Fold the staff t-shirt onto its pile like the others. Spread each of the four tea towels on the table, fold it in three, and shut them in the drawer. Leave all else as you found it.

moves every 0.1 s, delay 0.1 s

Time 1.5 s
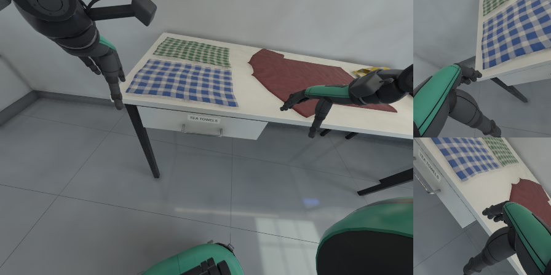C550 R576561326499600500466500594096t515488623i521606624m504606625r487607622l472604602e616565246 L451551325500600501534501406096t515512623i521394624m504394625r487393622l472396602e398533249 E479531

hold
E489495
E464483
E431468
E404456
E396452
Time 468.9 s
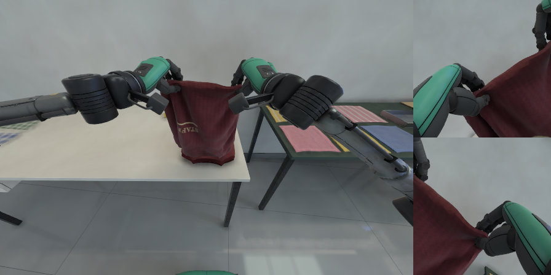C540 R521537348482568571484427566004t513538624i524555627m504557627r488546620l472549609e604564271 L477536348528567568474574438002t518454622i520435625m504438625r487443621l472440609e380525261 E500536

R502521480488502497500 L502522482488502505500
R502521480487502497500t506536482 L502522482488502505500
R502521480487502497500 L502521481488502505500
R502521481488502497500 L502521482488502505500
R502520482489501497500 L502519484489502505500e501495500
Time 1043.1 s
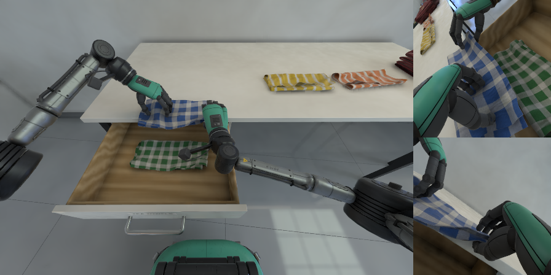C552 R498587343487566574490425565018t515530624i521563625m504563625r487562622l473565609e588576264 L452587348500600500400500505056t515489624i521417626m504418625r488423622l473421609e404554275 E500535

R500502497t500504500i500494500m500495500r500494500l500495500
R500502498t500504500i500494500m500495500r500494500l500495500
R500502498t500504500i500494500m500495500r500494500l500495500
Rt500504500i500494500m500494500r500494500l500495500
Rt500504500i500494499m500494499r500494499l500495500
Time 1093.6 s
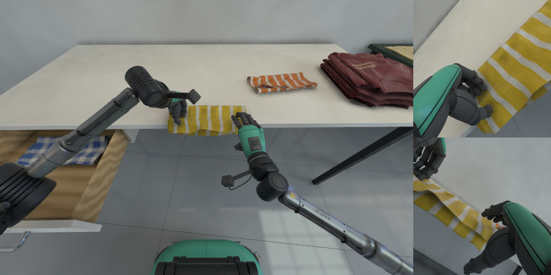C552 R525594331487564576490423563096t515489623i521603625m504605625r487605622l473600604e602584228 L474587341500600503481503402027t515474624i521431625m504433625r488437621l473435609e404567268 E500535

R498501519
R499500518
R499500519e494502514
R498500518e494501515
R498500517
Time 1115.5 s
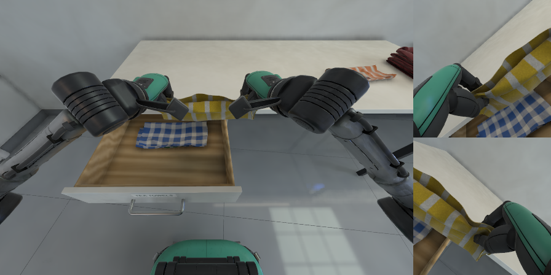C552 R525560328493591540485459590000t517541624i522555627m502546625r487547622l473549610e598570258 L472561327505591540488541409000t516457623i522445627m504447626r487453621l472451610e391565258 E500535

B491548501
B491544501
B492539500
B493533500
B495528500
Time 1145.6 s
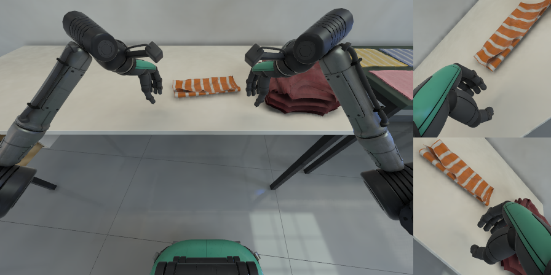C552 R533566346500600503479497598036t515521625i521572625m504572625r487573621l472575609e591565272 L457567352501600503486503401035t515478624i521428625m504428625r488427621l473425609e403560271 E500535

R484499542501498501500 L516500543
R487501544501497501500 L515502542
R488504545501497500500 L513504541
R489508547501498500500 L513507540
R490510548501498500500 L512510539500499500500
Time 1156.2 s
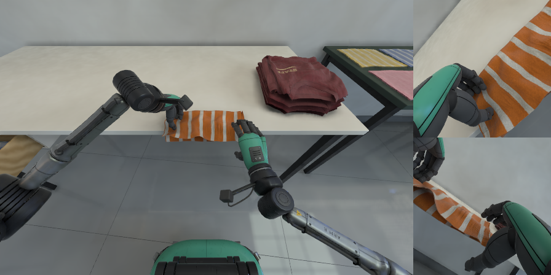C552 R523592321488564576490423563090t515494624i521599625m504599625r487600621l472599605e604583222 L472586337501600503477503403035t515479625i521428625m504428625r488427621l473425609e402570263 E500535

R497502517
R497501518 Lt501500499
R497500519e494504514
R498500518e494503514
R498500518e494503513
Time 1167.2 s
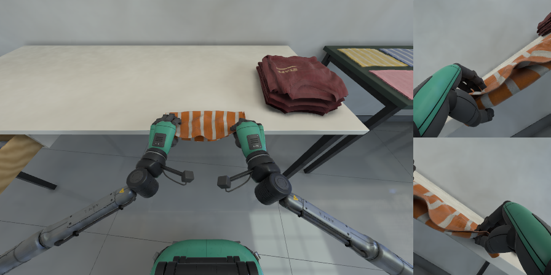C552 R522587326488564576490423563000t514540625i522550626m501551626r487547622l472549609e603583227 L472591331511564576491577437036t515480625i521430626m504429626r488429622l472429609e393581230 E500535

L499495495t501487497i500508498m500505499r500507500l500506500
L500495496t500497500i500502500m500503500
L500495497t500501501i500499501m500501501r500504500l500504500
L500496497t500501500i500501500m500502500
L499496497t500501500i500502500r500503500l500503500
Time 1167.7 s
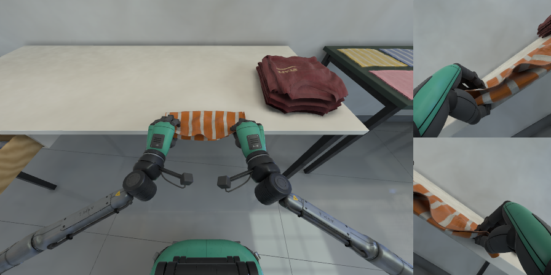C552 R522588326488564576490423563000t514540625i522550626m501551626r487547622l472549609e603583227 L472589328511564576491577437018t515469623i521437624m504435625r488438622l472436609e391579230 E500535

L499496498m500502500r500503500l500502500
L500496498i500500501
L500497498l500501500
L500497498l500501500
L499497499t500505501i500494500m500494500r500491500l500492500
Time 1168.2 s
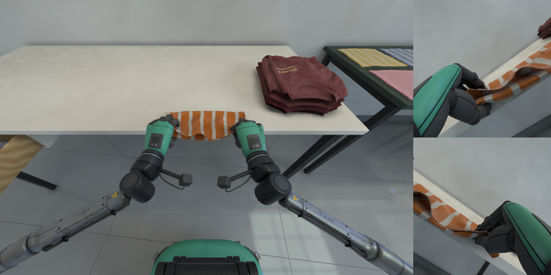C552 R522588326488564576490423563000t514540625i522550626m501551626r487547622l472549609e603583227 L472587327511564576491577437017t515470623i521438625m504438625r488442622l472439609e391579230 E500535

hold
L500498500r500491500l501492500
Ll500496500
hold
hold
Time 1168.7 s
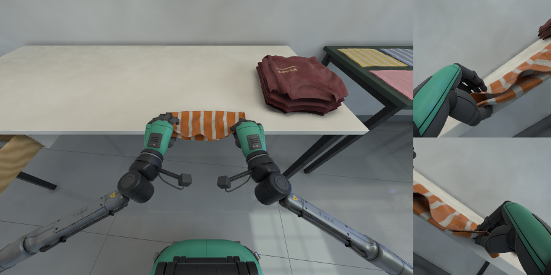C552 R522588326488564576490423563000t514540625i522550626m501551626r487547622l472549609e603583227 L472586327511564576491577437028t515475624i521432625m504432625r488431622l472429609e391579230 E500535

R500500500
Lt500496500i500503500m500503500r500504500l500504500
L500500499t500495500i500504500m500504500r500505500l500505500
L500501499m500504500r500505500l500505500
L500501498t500496500i500504500m500504500r500505500l500506500
L500502498t500497500i500504500m500504500r500505500l500506500
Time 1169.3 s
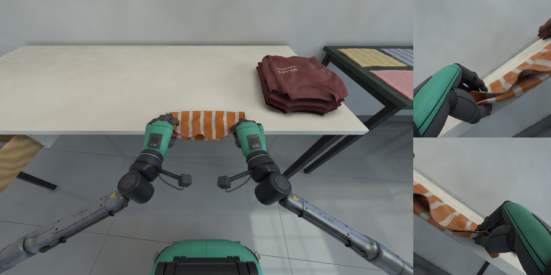C552 R522587326488564576490423563000t514540625i522550626m501551626r487547622l472549609e603583227 L472586326511564576491577437019t515470624i521436625m504436625r488437622l472435610e391579230 E500535

Lt500497500i500504500m500504500r500505500l500506500
L499501499t500497500i500504500m500504500r500505500l500506500
L499501499t499496500i500504500m500504500r500505500l500506500
L500501498i500504500m500504500r500505500l500506500
Rm504488495 Lt500496500i500504500m500504500r500506500l500506500
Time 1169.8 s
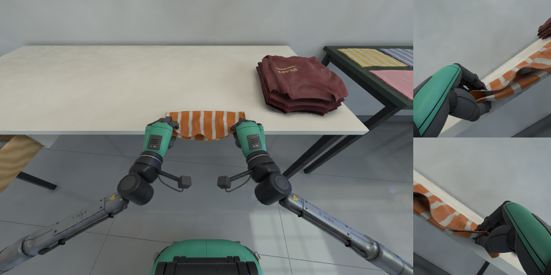C552 R522587326488564576490423563000t514540625i522550626m501551626r487547622l472549609e603583227 L471587326511564576491577437007t515465624i521443625m504443625r488445622l472445610e390578229 E500535

Lt500496500i500505500m500505500r500506500l501506500
Rm502488494 Lt500496500i500505500m500505500r500506500
Rm499487493 Lt500496500i500505500m500505500
Lt500494500i500506499m500505500r500503499
Li500507498m500506499
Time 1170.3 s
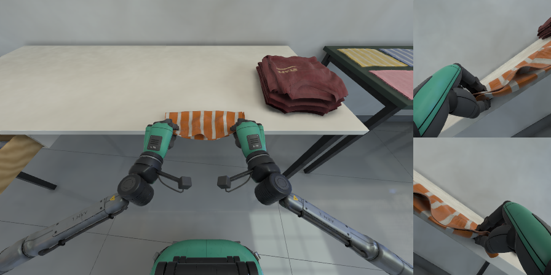C552 R522587326488564576490423563000t514540625i523550626m505552627r487547622l472549609e603583227 L471587326511564576491577437001t515464625i521447626m504448626r488452622l473451610e390578229 E500535

Lt501487496i500508497m500504498
Lt503473489i499516494m501508496
Lt505461481i497522491m501511494
R500498500 L499499501t505461480i496522490m501512494
R500496501499500500500 L499497501499500500500t504460479
R501491502498500500500 L498492502497500500500i496521490m503512494
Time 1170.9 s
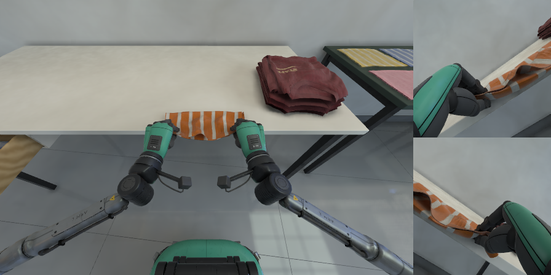C552 R522587326488564576490423563000t514540625i523550626m506552627r487547622l472549609e603583228 L471587326511564576491577437000t515462625i522450626m502449626r488452622l473451610e390578229 E500535

R502486503496500499500 L498488503496500501500t505460480
R503482503495500499500 L498483504495500501500
R502480503495500499500 L498481503495500501500m500513493
R501479503494500499500 L499480503494500501500
R501479503493500499500 L499480503493500501500
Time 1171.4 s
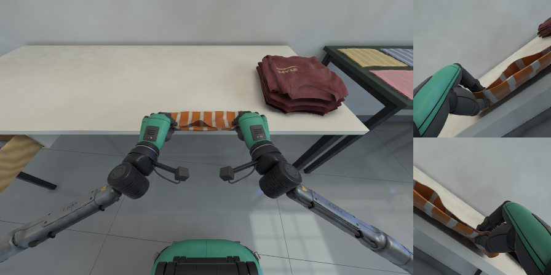C552 R523580327489570571489428569000t514540625i523550626m506552627r487547622l472549609e604581234 L470580327510570571490572431000t515462625i522449626m504449627r488453621l473451610e389575234 E500535

R501479503493500499500 L500479503492500501500
R500479502493500498500e499493523 L500479503492500501500
R500479502492500498500 L500478503492500501500e502492522
R500479503492500498500 L500479503492500501500e503492522
R500479503492500499500 L500478502492500502500e505493522
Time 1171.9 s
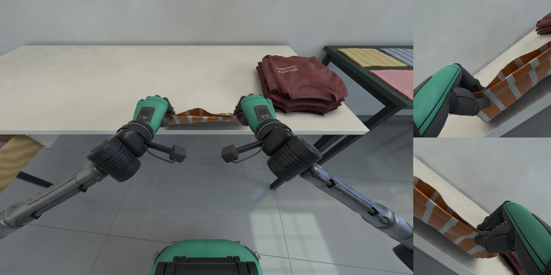C552 R523569328490579561487438578000t514541625i523551626m506552627r487547622l472549609e602577245 L470570328509579561489561422000t515461625i522449626m503449627r488453621l473451610e390572244 E500535

R500479502492500499500 L500479502492500502500e507494521
R501481501493500499500 L500480502493500501500e507494520
R501483501494500499500 L500483502494500501500
R500488501495500499500 L500488501496500501500
R500491501497500499500 L500492500497500500500
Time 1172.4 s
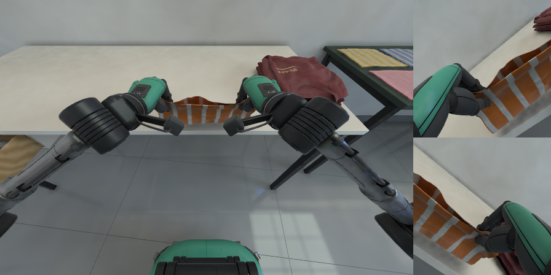C552 R523561329491585551486448584000t514541625i523551626m506552627r487547622l472549609e599575254 L470561329507585551488552415000t515461625i522448626m503449627r488453621l473451610e393570252 E500535

L500496499
hold
L500499500
hold
hold
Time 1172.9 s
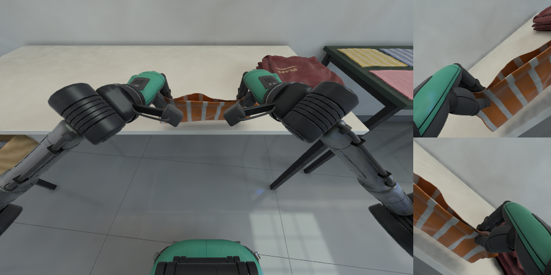C552 R523559329492587549486450586000t514541625i523551626m506552627r487547622l472549609e598574257 L471559329507587549488550414000t515461625i522448626m503449627r488453621l473451610e394569254 E500535

hold
hold
B500503500
B499507500
B498512500
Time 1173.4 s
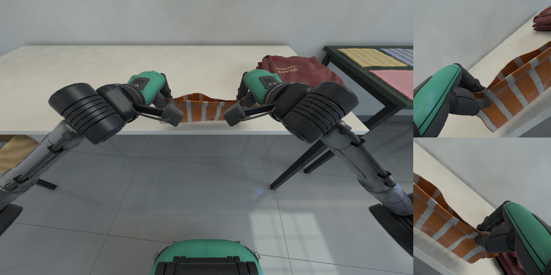C552 R523559329492587549486450586000t514541625i523551626m506552627r487547622l472549609e598574256 L471559329507587549488550414000t515461625i522448626m503449627r488453621l473451610e393569254 E500535

B497516500
B497520500
B496524500
B496528500
B495532500
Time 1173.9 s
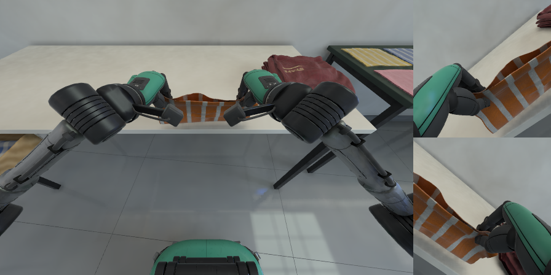C552 R523559329492587549486450586000t514541625i523551626m506552627r487547622l472549609e596574256 L471559329507587549488550414000t515461625i522448626m503449627r488453621l473451610e392569254 E500535

B495536500
B494539499
B494542499
B493546500
B493549500
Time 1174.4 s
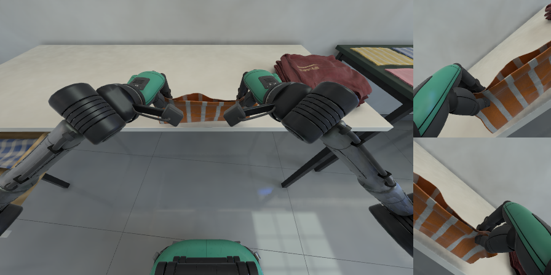C552 R523559329492587549486450586000t514541625i523551626m506552627r487547622l472549609e598574256 L471559329507587549488550414000t515461625i522448626m503449627r488453621l473451610e393569254 E500535

B492552500
B492555500
B491558500
B491560499
B491561499
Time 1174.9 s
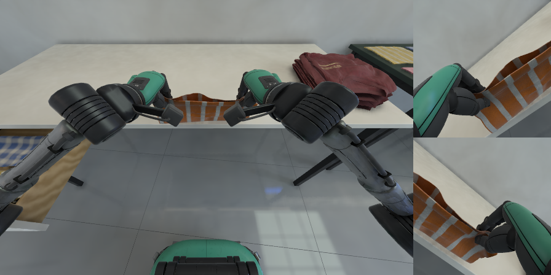C552 R523559329492587549486450586000t514541625i523551626m506552627r487547622l472549609e595574256 L471559329507587549488550414000t515461625i522448626m503449627r488453621l473451610e390569254 E500535

B491563500
R500499500 B490565500
B489567500
B489568499
B490569500
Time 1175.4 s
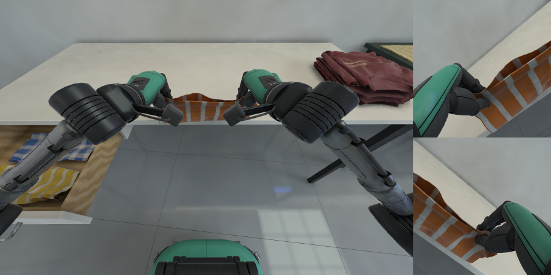C552 R523559329492587549486450586000t514541625i523551626m506552627r487547622l472549609e594574256 L471559329507587549488550414000t515461625i522448626m503449627r488453621l473451610e390569254 E500535

B490570500
B490570500
B489570499
B489570499
B489570500
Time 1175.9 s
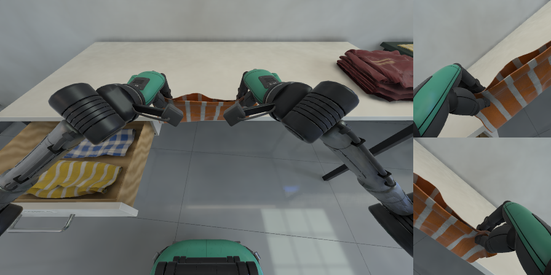C552 R523559329492587549486450586000t514541625i523551626m506552627r487547622l472549609e598574257 L471559329507587549488550414000t515461625i522448626m503449627r488453621l473451610e394569254 E500535

B490569500
B490568500
B490567499
B490566499
B490564500
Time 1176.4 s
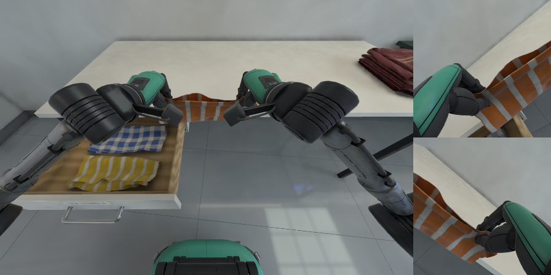C552 R523559329492587549486450586000t514541625i523551626m506552627r487547622l472549609e595574256 L471559329507587549488550414000t515461625i522448626m503449627r488453621l473451610e390569254 E500535

B491562500
B491560500
B492558499
B492556500
B492553500
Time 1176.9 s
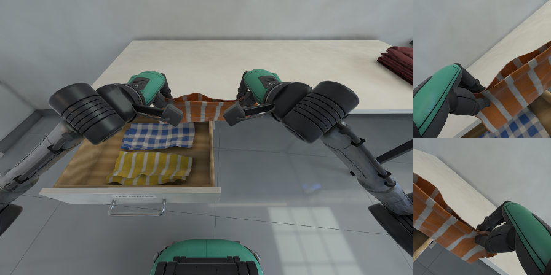C552 R523559329492587549486450586000t514541625i523551626m506552627r487547622l472549609e598574257 L471559329507587549488550414000t515461625i522448626m503449627r488453621l473451610e394569254 E500535

B492550500
B493547500
B493543500
B494540500
B495536499
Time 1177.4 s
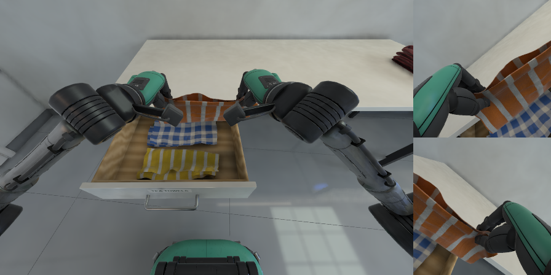C552 R523559329492587549486450586000t514541625i523551626m506552627r487547622l472549609e598574257 L471559329507587549488550414000t515461625i522448626m503449627r488453621l473451610e394569254 E500535

B495533499
B495529500
B496525500
B497521500
B498517500
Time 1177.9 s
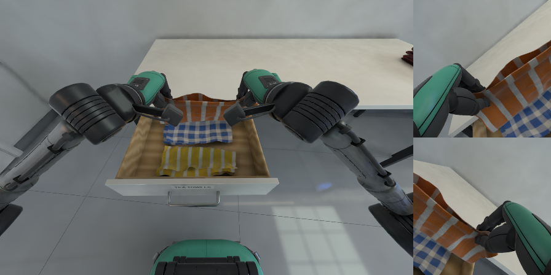C552 R523559329492587549486450586000t514541625i523551626m506552627r487547622l472549609e597574257 L471559329507587549488550414000t515461625i522448626m503449627r488453621l473451610e393569254 E500535

B498513500
B499508500
hold
hold
hold
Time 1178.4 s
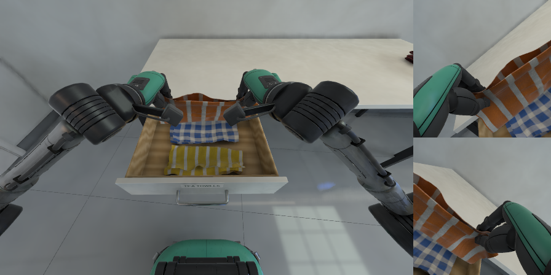C552 R523559329492587549486450586000t514541625i523551626m506552627r487547622l472549609e598574257 L471559329507587549488550414000t515461625i522448626m503449627r488453621l473451610e394569254 E500535

hold
hold
R499503500 L499503499
R499507500501500500500 L499507500501500500500
R499514500502500500500 L498514499502500500500
